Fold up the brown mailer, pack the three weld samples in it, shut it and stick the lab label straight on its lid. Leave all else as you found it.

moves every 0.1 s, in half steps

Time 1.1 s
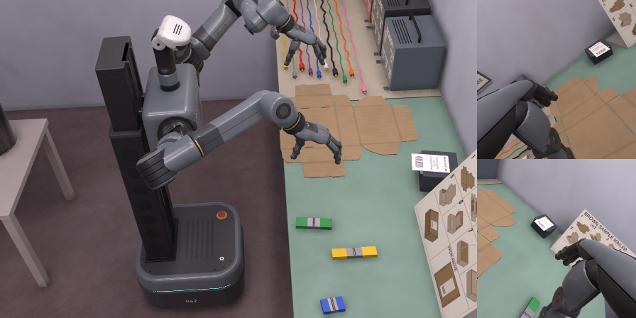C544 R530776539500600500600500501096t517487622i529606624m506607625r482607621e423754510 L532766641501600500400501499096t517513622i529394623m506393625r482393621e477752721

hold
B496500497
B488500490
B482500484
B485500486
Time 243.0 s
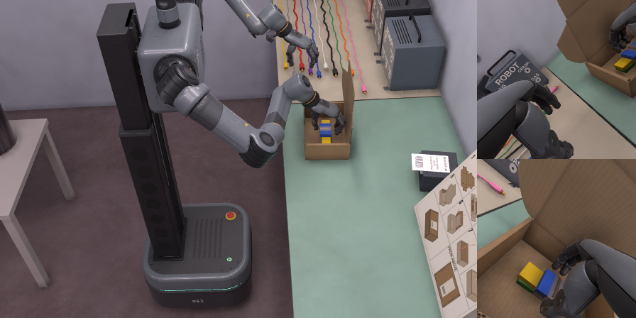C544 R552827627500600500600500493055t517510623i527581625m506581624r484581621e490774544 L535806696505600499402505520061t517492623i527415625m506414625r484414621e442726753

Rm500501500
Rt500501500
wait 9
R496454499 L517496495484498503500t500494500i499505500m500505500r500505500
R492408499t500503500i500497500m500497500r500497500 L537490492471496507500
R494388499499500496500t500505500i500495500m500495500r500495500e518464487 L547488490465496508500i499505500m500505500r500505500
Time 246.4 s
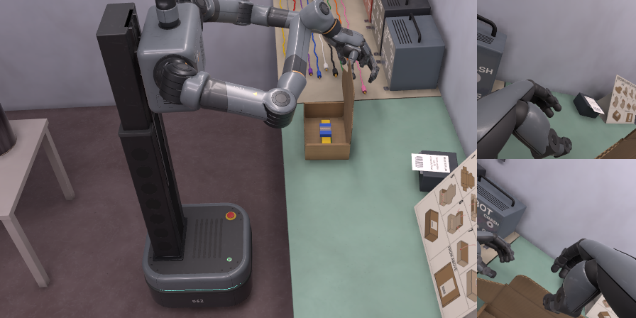C544 R571763634511599499599489493038t517520623i526574625m506575625r485574621e506747556 L586800662493542410400500508047t517485624i526421625m506421625r485422621e480768729

hold
hold
hold
R496528501t500504500i500495500m500495500r500495500
R492558501500498500500 L500500500
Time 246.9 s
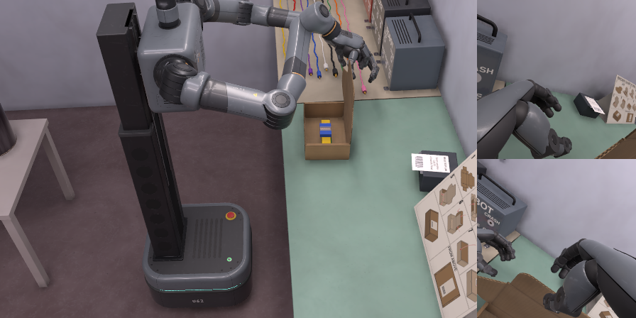C544 R571765635511599499599489493037t517520623i526573625m506574625r485574621e506748556 L586800662493542410400500508047t517485624i526421625m506421625r485422621e479768729

R494566501t500504500m500495500r500495500
R502560500t500503500i500495500m500495500r500495500
R502558500t500503500m500495500r500495500e493518495
R502550500t500503500i500495500m500495500r500495500
R502530500t500503500i500495500m500495500r500495500
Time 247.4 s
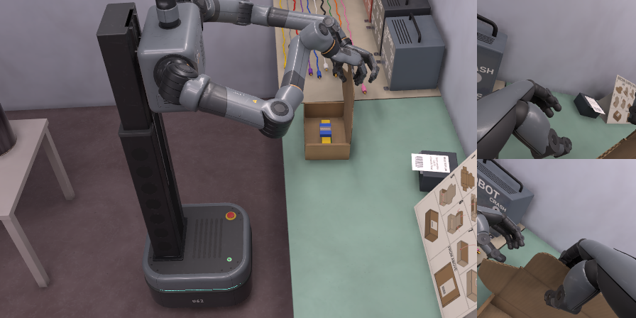C544 R571782635510599499599490494022t517526623i525565625m506565625r486565621e503755555 L587800662493542410400500507047t517485624i526421625m506421625r485422621e479768729

R500510500t500504500i500495500m500495500r500495500
Ri500495500m500495500r500495500
Rt500504500i500495500m500495500r500495500
R500500500t500504500i500495500m500495500r500495500 L496500501
Rt500504500i500495500m500495500r500495500 L492500501
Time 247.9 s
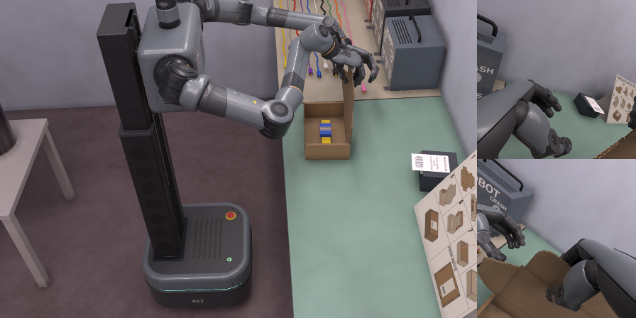C544 R571783635511599499599489494009t517531623i524557625m506557625r487557621e503755554 L586800662493542410400500508047t517485624i526421625m506421625r485422621e479768729

Rt500504500i499495500m500495500r500495500 L490500502500498500500
Rt500504500i499495500m500495500r500495500 L486498502
Rt500504500 L468498503
Rt500505500 L451498500
Rt501506498i500496498m500498498r500496500 L444498491e463484535
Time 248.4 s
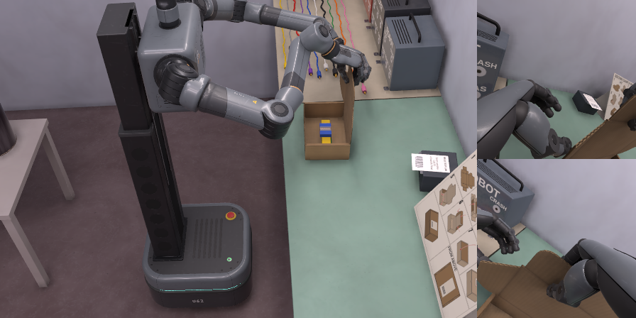C544 R571783635510599500599490494001t517535624i524552625m506552625r487552621e503755555 L578800662494542410400500506046t517484624i526421625m506421625r485422621e473767735

Rt502521491i499488494m500494496r500495500 L446498481t500499500i500501500m500501500
Rt505533483i498481490m500490494r500494497 L454500465
Rt506537480i498480490m500490495r501493496 L461500452t500500501i500503500m500503500r500503500
Rt506536481r501492496 L473500446t500498501i500505500m500505500r500505500
Rr501493497 L486500443i500505500m500505500
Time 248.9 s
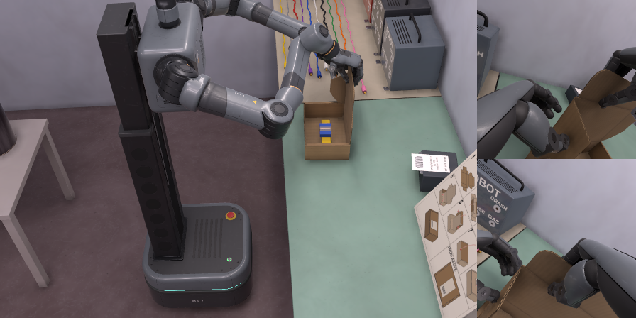C544 R571783635510599499599490494000t516537623i524550624m506550624r487550622e503755554 L568800652494542410400500507037t516478624i526425625m506425625r485425621e469762740

L495500456t501497500i499505500m500505500r500505500
L501498469t501495500i499507500m500507500r501507500
L502498477t501500500i499508500m500508500r501508500e518486497
L503500479t501494499i500503499m500500499r500505500e517488495
L505500483t501495499e513494494
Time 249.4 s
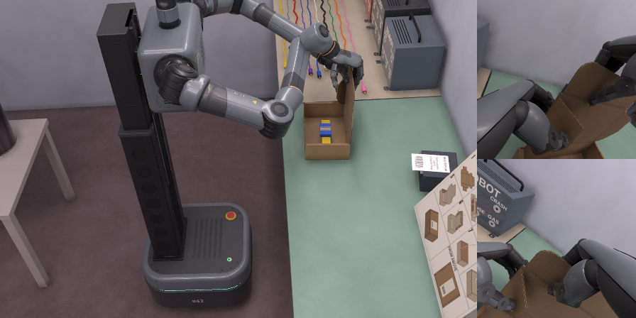C544 R571783635510599500599490494000t516537623i524550624m506550624r487550622e503755554 L568800645494542409400500507026t516475623i525434624m506432624r486434621e474759738

L506500485t501491498i500502499m500500499r500504500
L506500489t501493499
Rr501492496 L505500491m500503500
L505500491
L505500493t501496499i500501500m500501500
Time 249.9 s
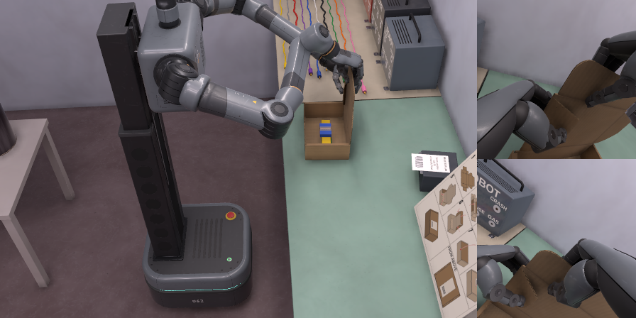C544 R571783635511599500599489494000t516537623i524550624m506550624r487550622e503755554 L570800642494542409400500507018t517469622i525436624m506433624r486437621e476759737

L505500493t501495499i500502500m500502500
L505500495t501494499i500503500r500501500
Lt501494499m500502500
Lt501493498i500503499m500503499r500502500
Lt501491498i500504499r500502500
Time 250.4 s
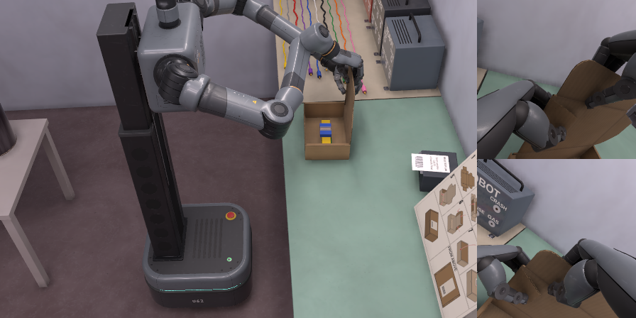C544 R571783635511599500599489494000t516537623i524550624m506550624r487550622e503755554 L570800642494542409400500507012t517466622i525439623m506437623r486439621e477760736

Lt501490497i500504499m500503499
Lt501490497m500502500
L502498500t501489496i500503499m500502500r500501500
Lt501488496i500503499m500502500
Lt502487496i500504499m500502500r500501500
Rt505527488i499485492m500493496r501493497 Lt502486496m500502500r500501500
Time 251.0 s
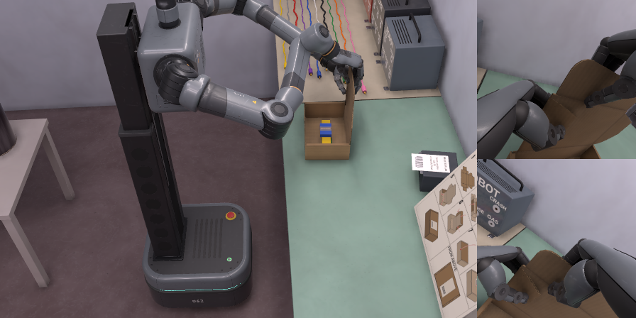C544 R571783635511599500599489494000t516537623i524550624m506551624r487550622e503755554 L570800641493542409400500507005t517463622i524443623m506440623r486441621e477759736

Rt502510497i500495498m500498499r500498499 Lt502485495i500505498m500502499r500502500
R498498500t500499500i500501500m500501500r500501500 Lt502484494i499507498m500503499
R498498500500502500500t500499500i500501500m500501500r500501500 Lt503483493i499508497m500503499r500502500
Rt500498500i500501500m500502500r500502500 Lt503482493i499509497r500504499
R500500500500502500500t500498500i500501500r500502499 Lt503481493m500503499r500504498
R500492500t500497499i500502499m500502499r500502499 Lt503480492i499510496m500504499r500505498
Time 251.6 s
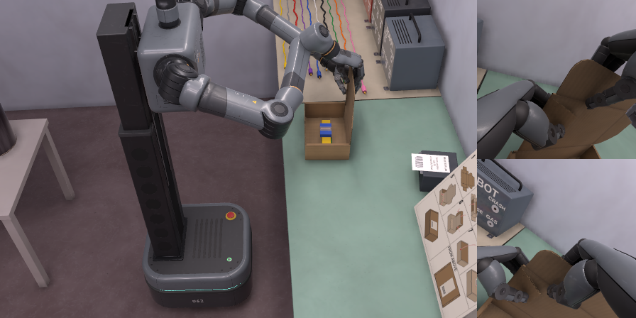C544 R571783634511599499599489493003t516535623i524554625m506554625r487554622e503755555 L570800641494542409400500507004t517463622i524443623m506442623r486442621e477759736

R500454500t500492500i501513500m500511500r499510499 Lt504479491i499511496
R502416498t500487501i502521500m500519500r498518500 Lt504478491i499512496m500505499r500504499
R506406485504500501500t500484501i502522499m500520499r498518499 Lt504477490i499513495m500505498
R511422468511500502500t500485501i501514500m500516500r499516500e502472475
R520452438521500505500t500492500m500508500e487492445 Li499514494m500506497r500505498
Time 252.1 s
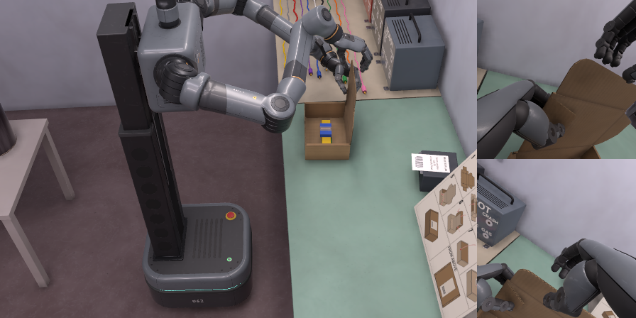C544 R572765632510599503599490492041t516518624i526577624m506575624r485574621e505749553 L570800641494542409400500507003t517462622i524442624m506442623r486442621e477760736

R529480410531500505500 L500500500t504474488i499516493m500507497
R533498395536498506500 Lt504473488
R533500395536498506500 Lt505472487i499517493m500507497
R532506399535500504500 Lt504474489i499516494
R529516406537500504500 Lt504477490i499514494m500506497
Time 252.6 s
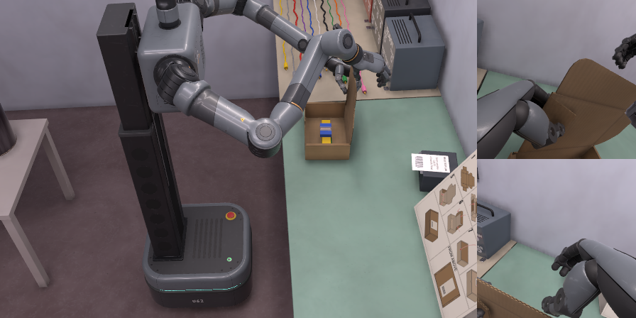C544 R580763607505594534600498492047t516515623i526579625m506579624r485578621e493755533 L571800641494542409400500507003t517462622i524442624m506442623r486442621e477760736

R517532420537500502500 Lt504474488i499517493m500507497
R505546434536500498500e440540455 Lt505470485i498519491m500508496r500506498
R497556444536500496500 Lt506468483i498520491m500509496
R495562446536500498500 Lt505474488i499516493m500507497r500505498
R496566450536500498500
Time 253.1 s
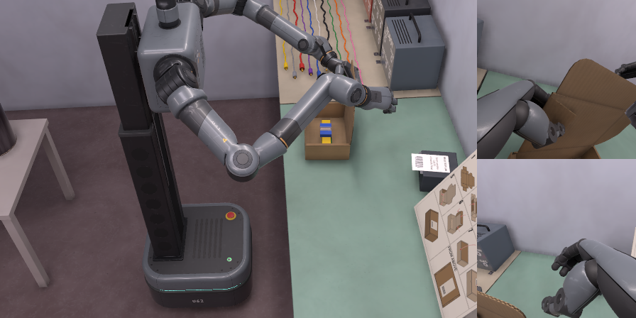C544 R582775590504577564600500493047t516515623i526579625m506579624r485578621e477767522 L570800641494542409400500507003t517462622i524443624m506442623r486442621e477760736

R498566452536502498500 Lt505470485i498519491m500508496r500506498
R496570464536502498500 Lt506467482i498520490m500509496
R494574479536502496500
R493580495536502496500 Lr500507497
R495578505534500498500
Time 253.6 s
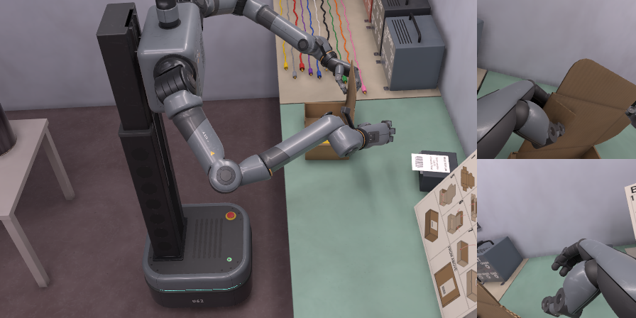C544 R581793583507551586600500492047t516515623i526579625m506579624r485578621e465779523 L570800641494542409400500507002t517461622i524443624m506442624r487443622e477760736

R497550505522500498500
hold
hold
hold
hold
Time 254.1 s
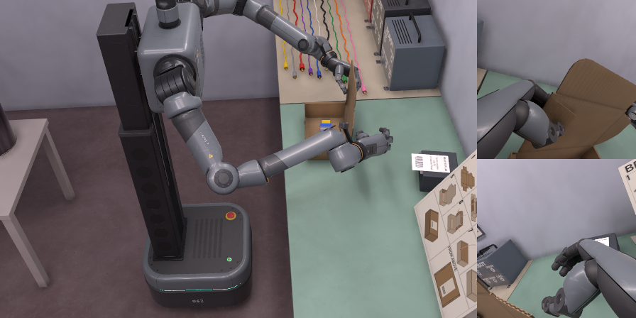C544 R581800583507542590600500492047t516515623i526579625m506579624r485578621e463783526 L570800641494542409400500507002t517461622i524443624m506442624r487443621e477760736

R496500501
R494500503
R492500501500498500500
R488500502
R470500503
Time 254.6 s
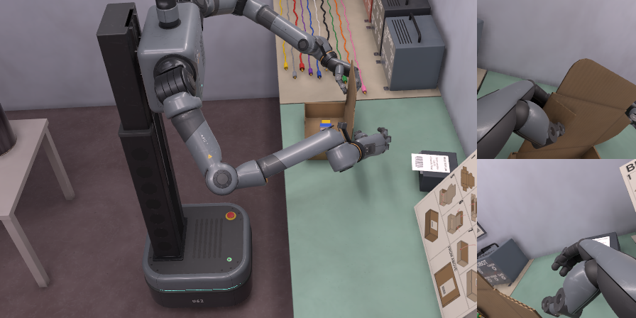C544 R579800584507542590600500493047t516515623i526579625m506579624r485578621e462783526 L570800641494542409400500507002t517461622i524443624m506442623r487443621e477760736

R453498508
R446496517
R448498529t501500500i500499500m500499500
R456500542
R468500552t501502500i500497500m500498500r500497500
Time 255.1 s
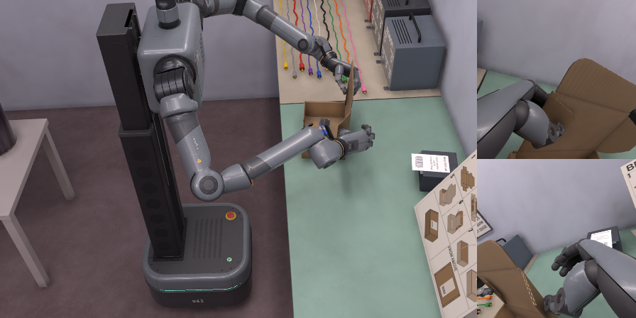C544 R566799589507543590600500492043t516518623i526578625m506578624r485578621e452785522 L570800641494542409400500507002t517461622i524443624m506442624r486442622e477760736

R484498560t501503501i500495500m500496501r500495500
R494500562i500495500m500496501r500495500
R500500549t502503500i500495500m500495500r500495500
R504500534t502506500i499493500m500493500r501493500
R506500525t502500500i499489500m500489500r501492500
